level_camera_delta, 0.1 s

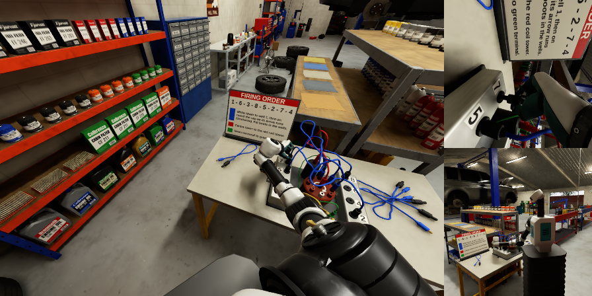R 369 602 589, 74 66 -14, 21 -2 98, 7, tips 15 32 123, 16 62 125, 7 45 63, -10 42 56, -22 42 51. Base. Head -30 42. Camera 725, 0 67 74, 100 0 0

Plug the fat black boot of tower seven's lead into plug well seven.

R500502500500501501493t505541478i509457474m500500501r500500500l500500500 B500500500
